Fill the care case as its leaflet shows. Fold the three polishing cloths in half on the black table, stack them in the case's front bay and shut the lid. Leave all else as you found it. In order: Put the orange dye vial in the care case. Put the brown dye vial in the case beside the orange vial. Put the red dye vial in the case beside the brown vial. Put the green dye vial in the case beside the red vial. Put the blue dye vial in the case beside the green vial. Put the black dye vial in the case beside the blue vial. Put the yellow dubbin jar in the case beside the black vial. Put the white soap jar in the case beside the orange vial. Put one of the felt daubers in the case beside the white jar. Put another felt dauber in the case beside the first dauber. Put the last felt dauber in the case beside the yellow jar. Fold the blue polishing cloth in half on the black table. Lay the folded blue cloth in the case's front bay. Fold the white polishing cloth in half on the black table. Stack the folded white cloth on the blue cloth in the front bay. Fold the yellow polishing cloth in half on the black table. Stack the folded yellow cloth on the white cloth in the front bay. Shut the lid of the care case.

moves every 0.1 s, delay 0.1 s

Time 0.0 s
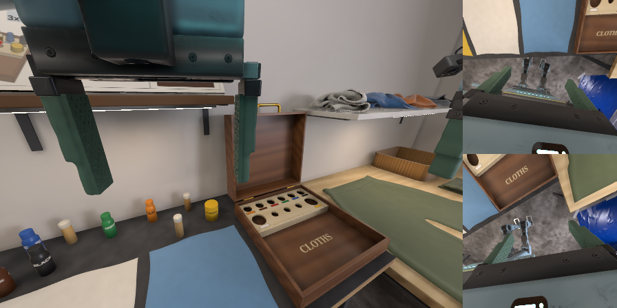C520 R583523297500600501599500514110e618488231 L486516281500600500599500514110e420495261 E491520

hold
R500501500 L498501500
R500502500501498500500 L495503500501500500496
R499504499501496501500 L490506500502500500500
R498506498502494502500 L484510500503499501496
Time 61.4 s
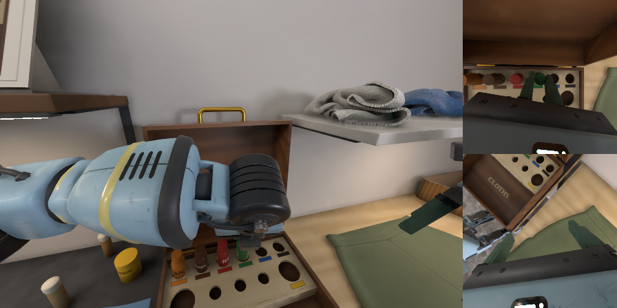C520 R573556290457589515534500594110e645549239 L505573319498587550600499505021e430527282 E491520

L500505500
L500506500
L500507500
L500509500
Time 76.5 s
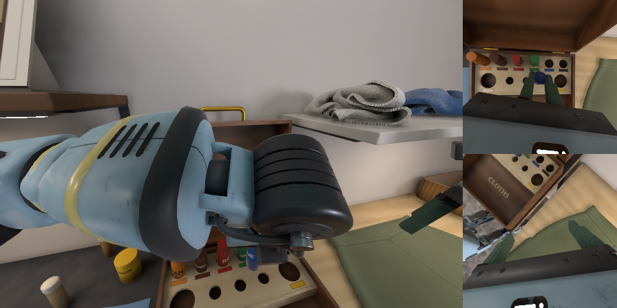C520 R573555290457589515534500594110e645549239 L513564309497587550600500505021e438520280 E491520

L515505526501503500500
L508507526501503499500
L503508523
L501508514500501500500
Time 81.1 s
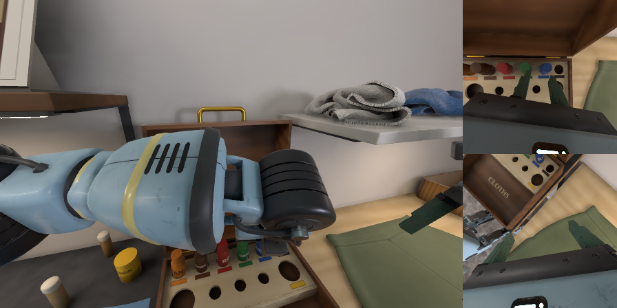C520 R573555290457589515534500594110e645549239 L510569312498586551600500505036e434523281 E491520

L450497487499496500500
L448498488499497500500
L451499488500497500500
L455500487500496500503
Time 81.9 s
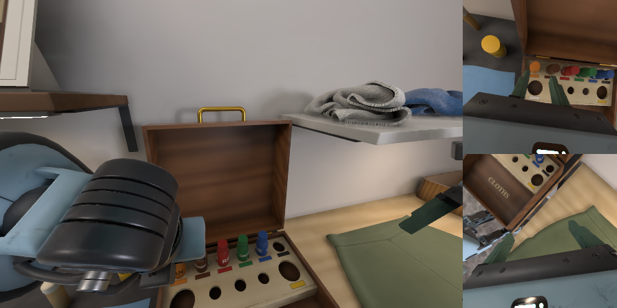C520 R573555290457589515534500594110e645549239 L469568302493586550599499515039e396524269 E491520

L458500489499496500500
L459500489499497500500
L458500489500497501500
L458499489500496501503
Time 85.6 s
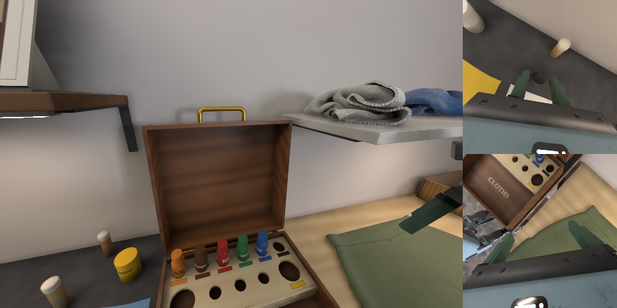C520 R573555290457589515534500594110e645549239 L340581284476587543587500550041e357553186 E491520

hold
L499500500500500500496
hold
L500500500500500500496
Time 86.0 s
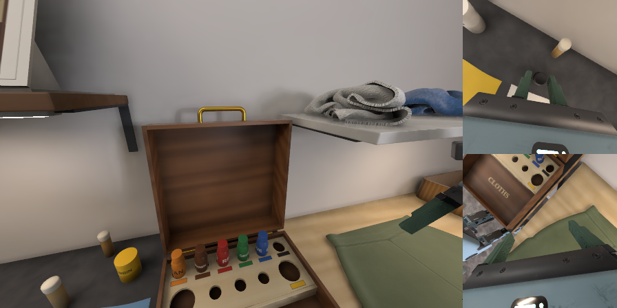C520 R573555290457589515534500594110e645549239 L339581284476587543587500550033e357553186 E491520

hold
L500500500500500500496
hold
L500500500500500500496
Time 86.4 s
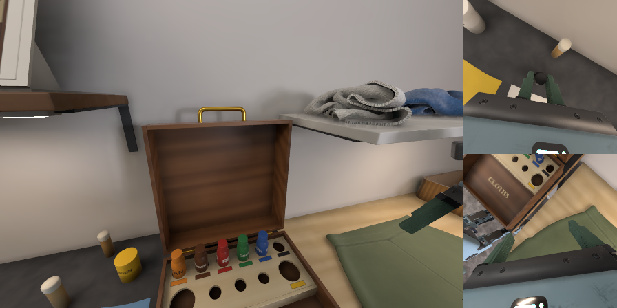C520 R573555290457589515534500594110e645549239 L339581284476587543587500550025e357553186 E491520

hold
L500500500500500500496
hold
L500500500500500500496
hold
L500500500500500500505
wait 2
L501496499
L502491498
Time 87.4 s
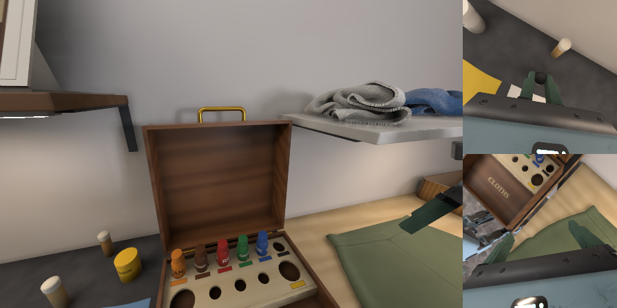C520 R573555290457589515534500594110e645549239 L340581284476587543587500550021e357552186 E491520

L505486494
L509483490501500500500
L517482483
L525483478
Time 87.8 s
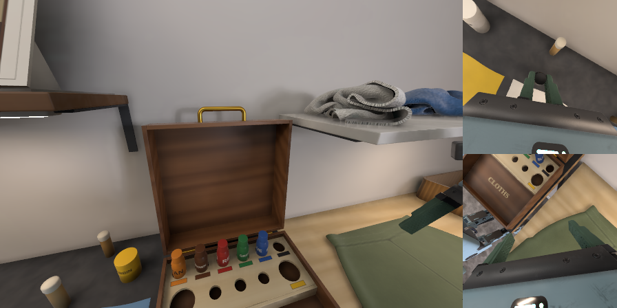C520 R573555290457589515534500594110e645549239 L344574279475586544587499550021e358553183 E491520

L531485480
L534488487499501500500
L536489495499502500500
L537490500500503499500e498498511
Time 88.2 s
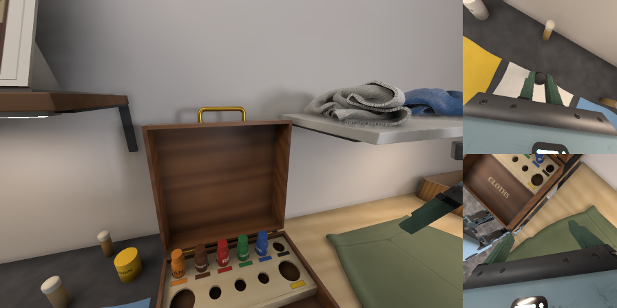C520 R573555290457589515534500594110e645549239 L358568273475586544587500549021e358553180 E491520

L538491503500504499500e496497514
L538491504500504500500e496494517
L539493505500503500500e495491520
L540495506500503499500
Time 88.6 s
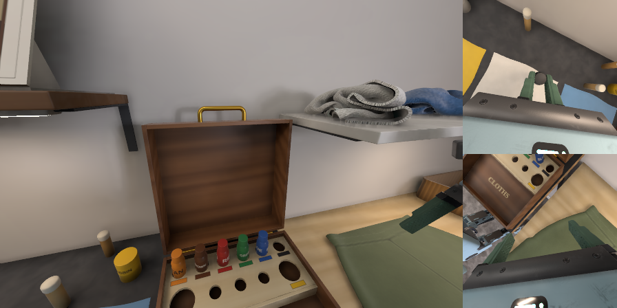C520 R574555290457589515534500594110e645549239 L375564274478586546590500544021e357551187 E491520

L539496506500504499500
L538497507500505500500
L538498508499506500500
L538499509499506500500
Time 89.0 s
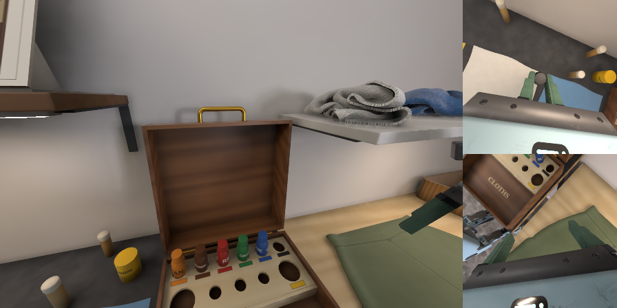C520 R573555290457589515534500594110e645549239 L392563277481586547593500538021e355546199 E491520

L538499510500505499500
L538498510500505499500e503485533
L538498511500506500500e505482534
L538499511500506500500e507483535
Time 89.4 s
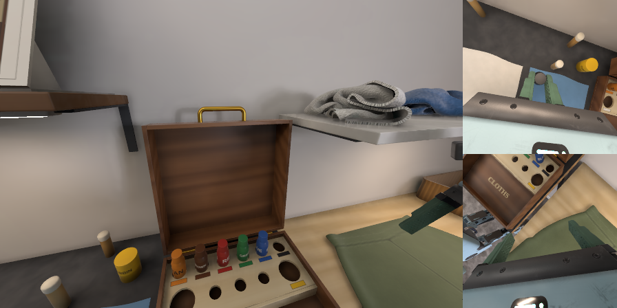C520 R573555290457589515534500594110e645549239 L407562281485587548595500531021e356541210 E491520

L538500511500505500500e510483537
L538500510500505500500
L538500510500506500500
L538500510500506499500
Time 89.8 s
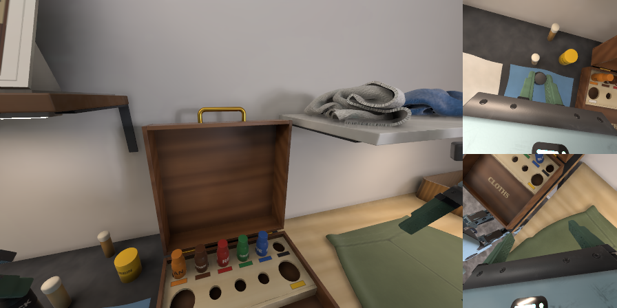C520 R573555290457589515534500594110e645550239 L426562286489586549598500522021e363533231 E491520

L538500509500505499500
L535500508500505500500e519487531
L522500505
hold
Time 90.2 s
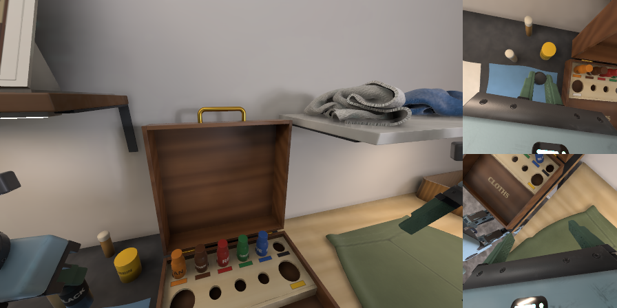C520 R573555290457589515534500594110e645549239 L439562290492587549599500516021e370527244 E491520

hold
L499500500
L503500501500501500500
L517500504500503500500
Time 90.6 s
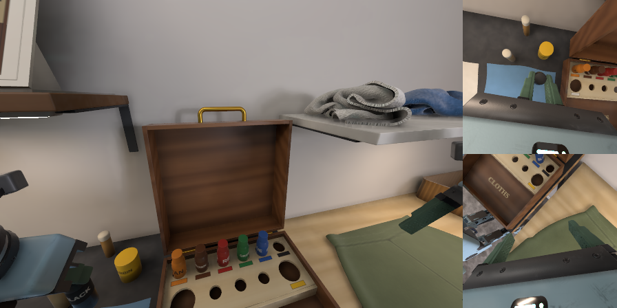C520 R574555290457589515534500594110e645549239 L440562290493587550599500515021e371527244 E491520

L531500507501504500500
L538500509501505500500
L539500509500505500500e527489528
L538501509500505500500e530489526
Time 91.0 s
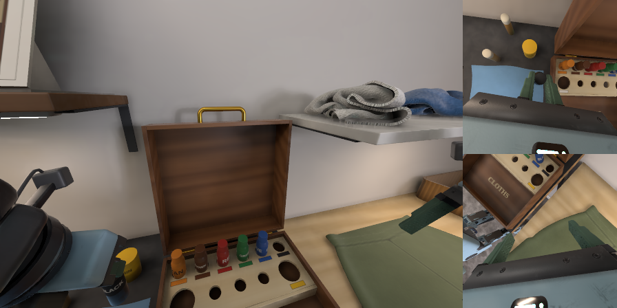C520 R573555290457589515534500594110e645549239 L455562293496586550600500508021e382523257 E491520

L538501509500506500500e529492524
L538500509500506499500e529494522
L538500509500505499500
L537501510501505500500
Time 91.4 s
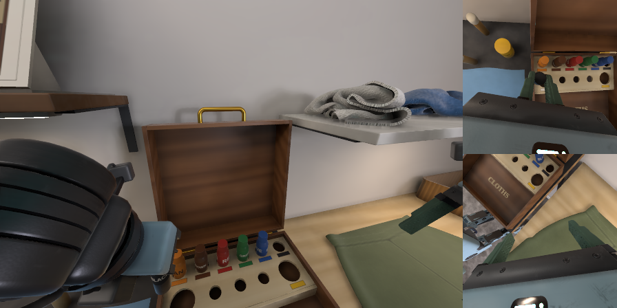C520 R574556290457589515534500594110e645550239 L472563297500586550600500500021e395521267 E491520

L537501510501506500500
L538500510500506500500
L538500510500505500500
L538501510500505499500
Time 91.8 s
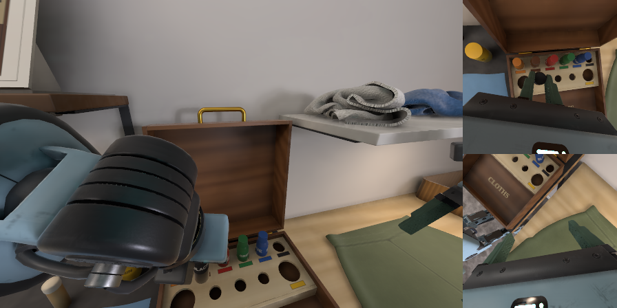C520 R573556290457589515534500594110e645550239 L489563302504586550600500492021e410520274 E491520

L537501510501506499500e530497509
L538501510501506500500
L539502510500505500500
L540503511500505500500
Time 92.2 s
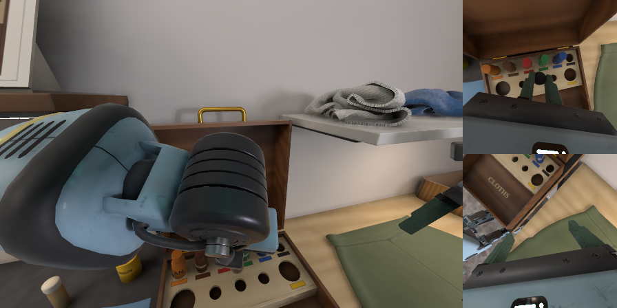C520 R573555290457589515534500594110e645550239 L506564306508586550599500484021e425520278 E491520

L540504512501506499500
L538504513501506499500
L534505515500505500500
L528506520500504500500
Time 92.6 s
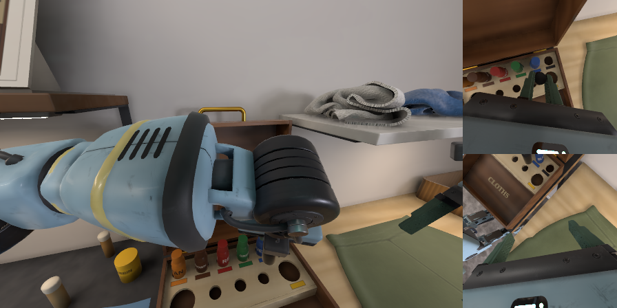C520 R573555290457589515534500594110e645549239 L522566312512586549597500476021e439522281 E491520

L521506525
L513507526
L508509523
L504508515
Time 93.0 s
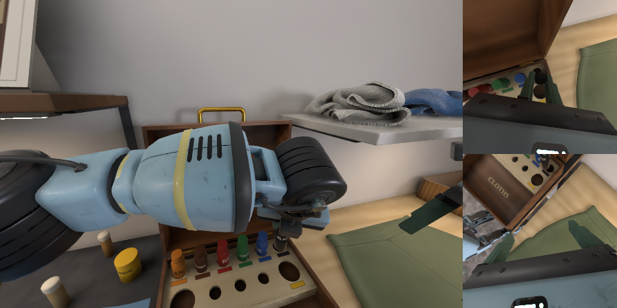C520 R573555290457589515534500594110e645550239 L529568321513586548597500474021e446525281 E491520

L501507508
L500504503
hold
L500500500500501500500
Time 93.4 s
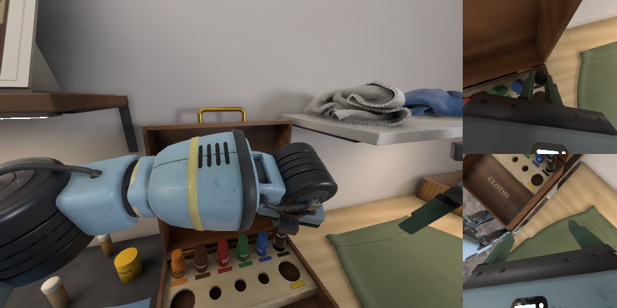C520 R573555290457589515534500594110e645550239 L530571325513586549597500474021e447528282 E491520

hold
hold
L499500499
L499502499
L499503499500500501500
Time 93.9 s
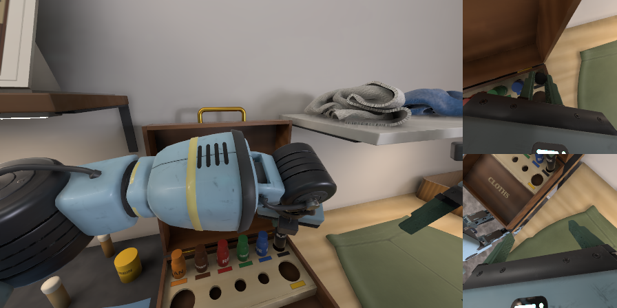C520 R573555290457589515534500594110e645550239 L530571325514586549596499473021e447528282 E491520

L500502499499500501500
L500501499
hold
hold
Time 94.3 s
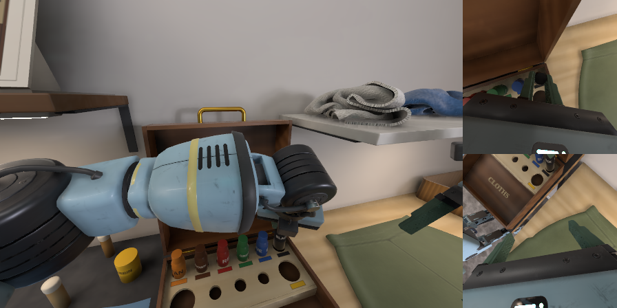C520 R573555290457589515534500594110e645550239 L529572324513587548596500473021e447528282 E491520

hold
L500501500
L501503500
L501504500
L500505500
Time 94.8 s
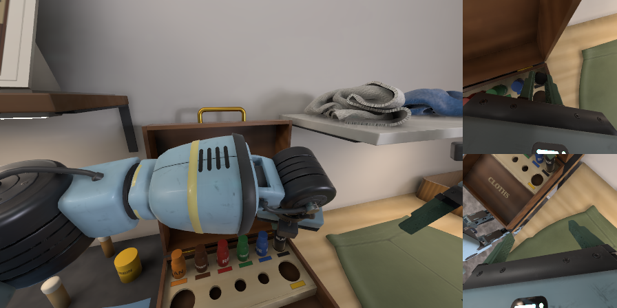C520 R573555290457589515534500594110e645550239 L530573324513587548596500473021e447529282 E491520

L500507499
L500508499
L500509500
L500509500
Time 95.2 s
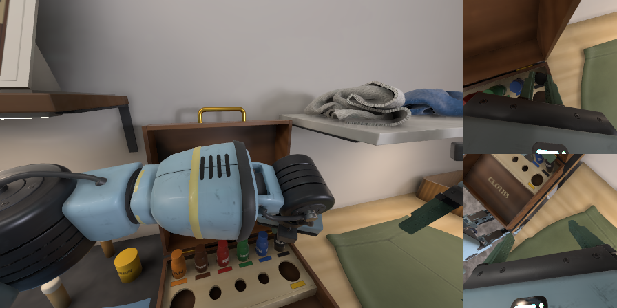C520 R573555290457589515534500594110e645550239 L530577324513587548596500473021e447530283 E491520

L500507500
L500505500
hold
hold
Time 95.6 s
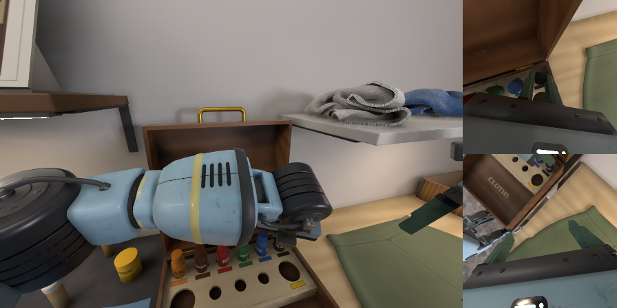C520 R573555290457589515534500594110e645550239 L530579324513587548596500473021e447531283 E491520

L500502500500500500515
hold
hold
hold
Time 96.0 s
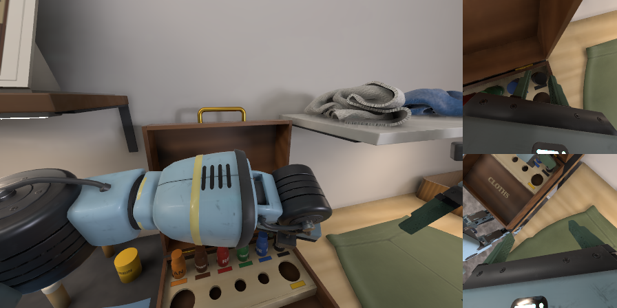C520 R573555290457589515534500594110e645550239 L530579324513587548596500473036e447531283 E491520

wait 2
L499495499
L499490496
L498483492
L496479489500500500503
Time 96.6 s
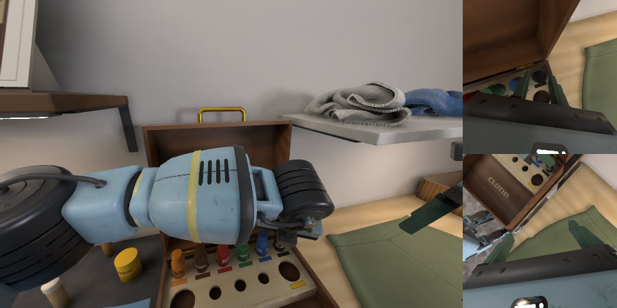C520 R573555290457589515534500594110e645550239 L529575322513587548596500473036e446529283 E491520

L488483487500499500500
L481489485500498500503
L470494484500497500500
L462496484500496500500
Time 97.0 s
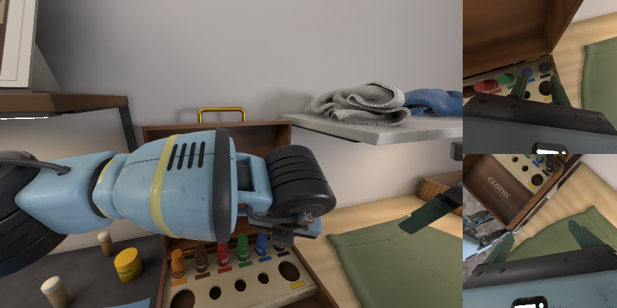C520 R573555290457589515534500594110e645550239 L521569316512586549597500476042e438525282 E491520

L456497486500496500500
L453497486500496500505
L454499486499496500500
L457500487499497500503
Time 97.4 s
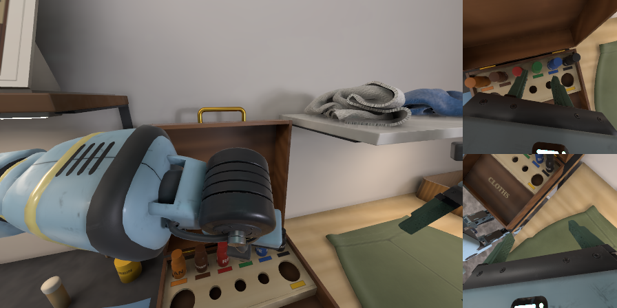C520 R573555290457589515534500594110e645550239 L503568310510586550598500481047e424524280 E491520

L459501488499497501500e463498487
L459501487500496501503e463496484
L459500487500496500500
L459500487499497500503
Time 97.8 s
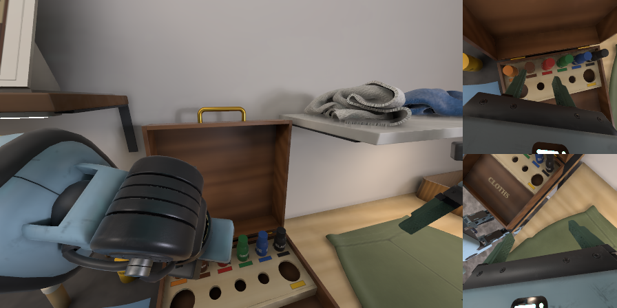C520 R573555290457589515534500594110e645550239 L483568304507586551599500487053e402523272 E491520

L459501488499497500500
L459501490500497501503
L460501492500496501500
L461502494500496500500
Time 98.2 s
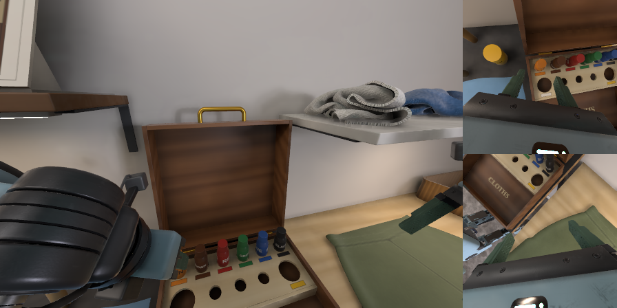C520 R573555290457589515534500594110e645550239 L465569300504586551600500492059e386527262 E491520

L461504498500497500500
L460506502500497500505e471511471
L460513508499497500500e475512472
L462519513500497500500e479518476
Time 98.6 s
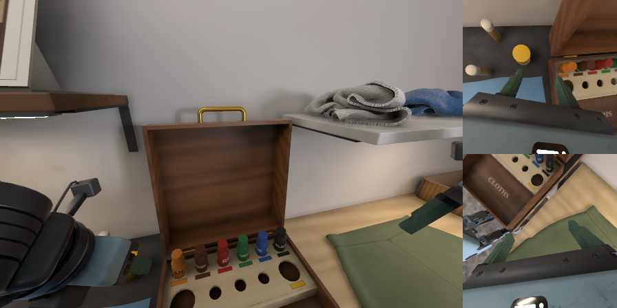C520 R573555290457589515534500594110e645549239 L447572300502586550600500496064e373532250 E491520

L472524516500497500500e486519486
L484525518500497500500
L494522521
L499519521500500501503
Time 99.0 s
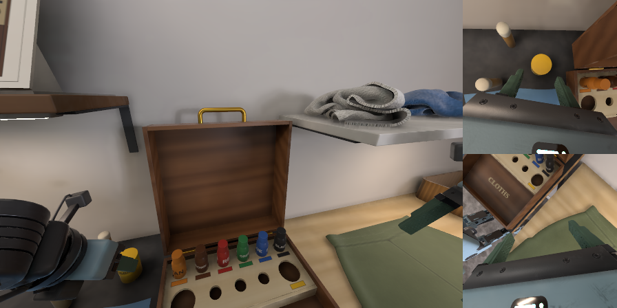C520 R573556290457589515534500594110e645550239 L439582309500586550600500500064e369540248 E491520

L501513517
L501508510500500500500
L500504505
hold
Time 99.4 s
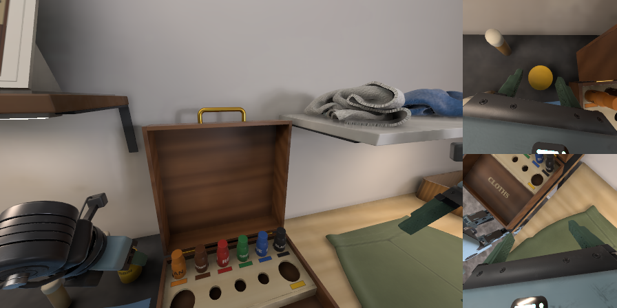C520 R573556290457589515534500594110e645550239 L439587314500586550600500500067e371542250 E491520

hold
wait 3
L500500500500500500495
hold
L501500500500500500495
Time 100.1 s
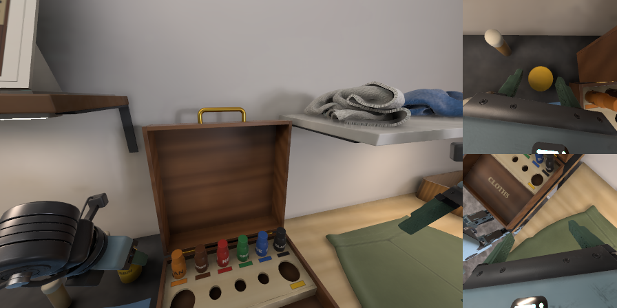C520 R573556290457589515534500594110e645550239 L439587314500586550600500500062e371542250 E491520

hold
L500500500500500500496
hold
L500500500500500500495
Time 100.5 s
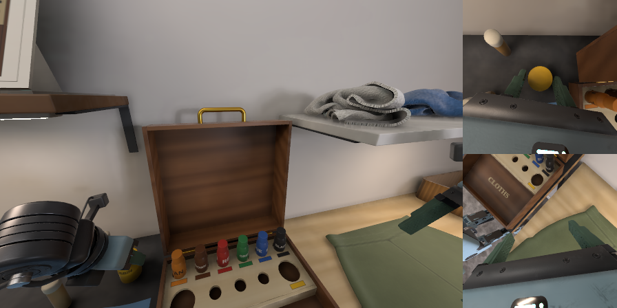C520 R573556290457589515534500594110e645550239 L439587314500586550600500500055e371542250 E491520

hold
L500500500500500500495
hold
L500500500500500500495
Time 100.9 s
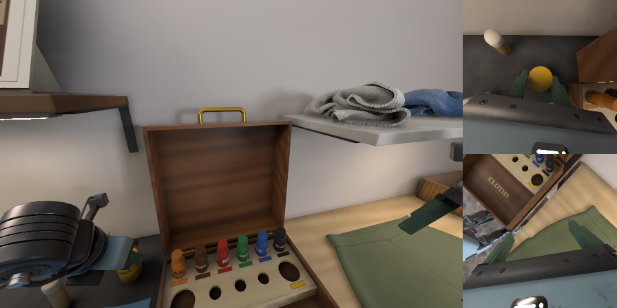C520 R573556290457589515534500594110e645550239 L439587314500586550600500500045e371542250 E491520

hold
L500500500500500500495
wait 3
L500496498
L500492496
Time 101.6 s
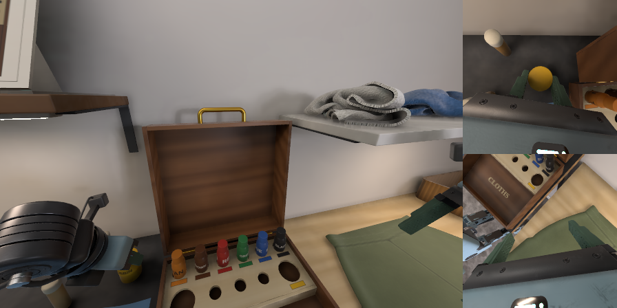C520 R573556290457589515534500594110e645550239 L439586313500586550600500500044e371541250 E491520

L501486493
L502482488501500500500
L506479479
L510478471e500485495
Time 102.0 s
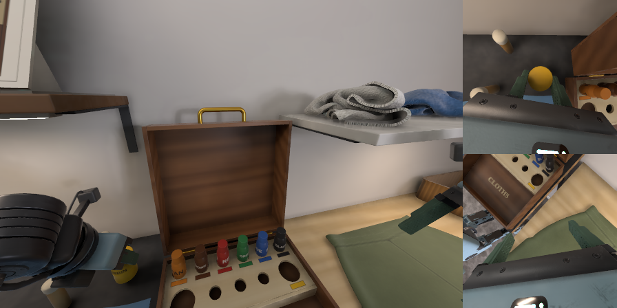C520 R573556290457589515534500594110e645550239 L440579308500586551600500500044e370538248 E491520

L514481471e502485499
L518486474e505485504
L524491480499501500500
L529494486499503500500
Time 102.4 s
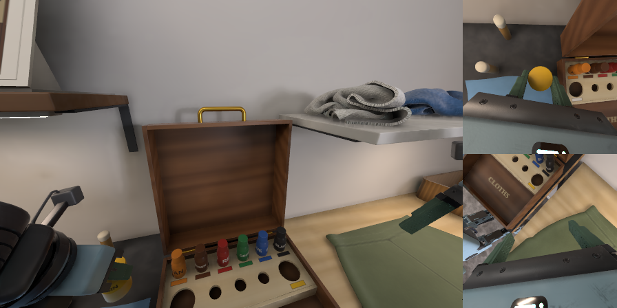C520 R574555290457589515534500594110e645549239 L448572296500586551600500499044e374531250 E491520

L535496489500503500500
L538497491500503500500
L539499495500504500500
L538500499500506499500e529490522
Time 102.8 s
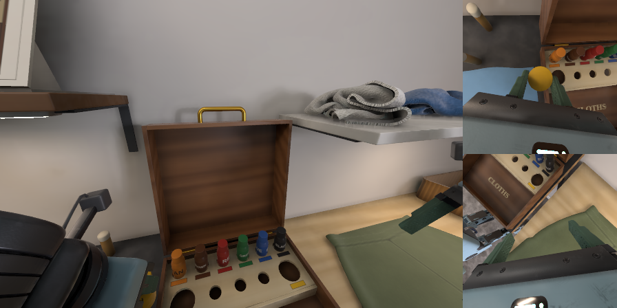C520 R573555290457589515534500594110e645549239 L464571292503586551600501494044e386526262 E491520

L536500503500507499500
L536499506500507500500
L537500509500507500500
L537501511500508500500
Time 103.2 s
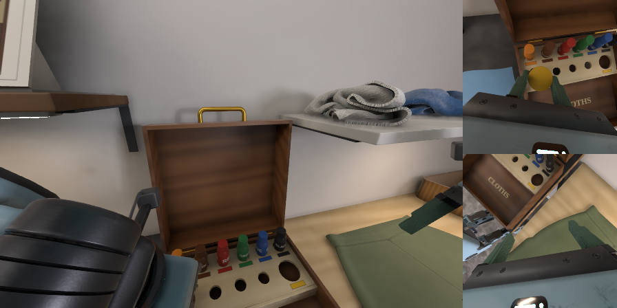C520 R573555290457589515534500594110e645549239 L481571295508586550599500483044e399524271 E491520

L536501511500508499500
L535501511500507499500
L535500511501506500500e529497511
L536500511501505500500
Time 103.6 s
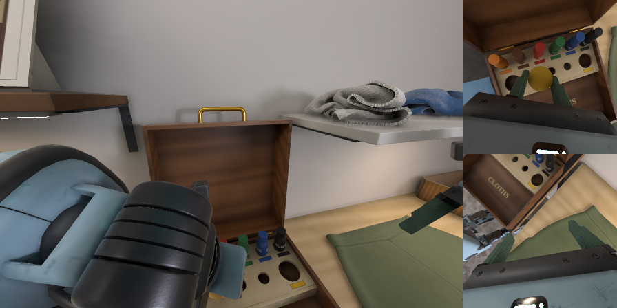C520 R574555290457589515534500594110e645549239 L496571300514586549596500473044e412524277 E491520

L536500510
L535502510
L535502510500501500500
L535502510
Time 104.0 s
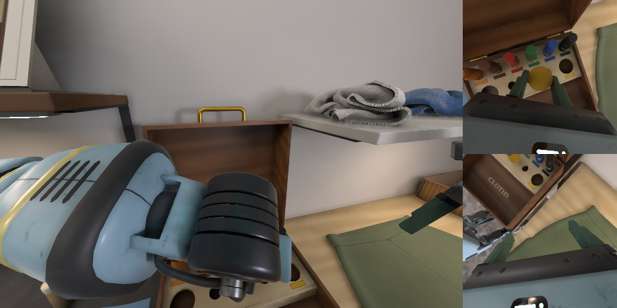C520 R573555290457589515534500594110e645549239 L512572304515586548595500470044e427525281 E491520

L535502510
L533503510
L528505509
L523507507
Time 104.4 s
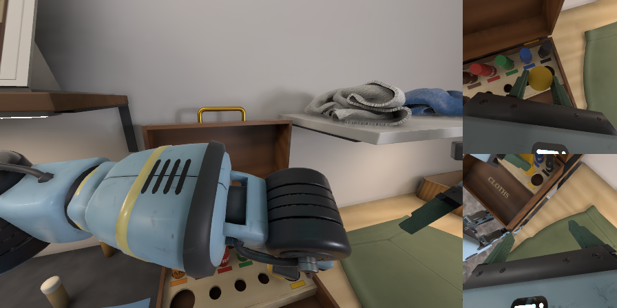C520 R573555290457589515534500594110e645549239 L526573308515586548595500470044e441526282 E491520

L515506504
L508505502
L504503501
hold
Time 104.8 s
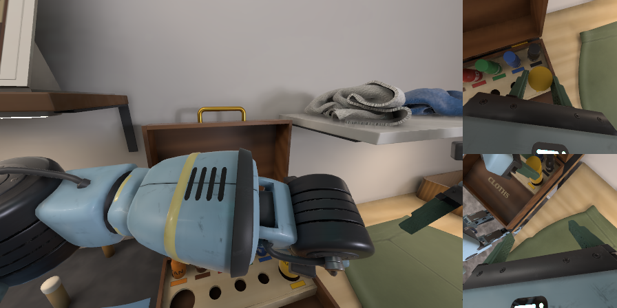C520 R573555290457589515534500594110e645549239 L531576310515586548595500470044e446528282 E491520

L500499500
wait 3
L499501500
L499502500500500499500
L499503500
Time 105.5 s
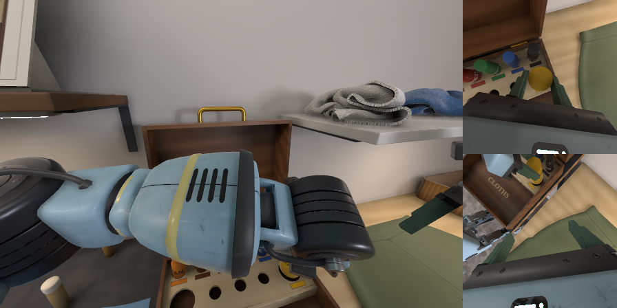C520 R573555290457589515534500594110e645549239 L531576310516586548595499470044e446528282 E491520

L500503500
L500502500499500500500
hold
L500499500
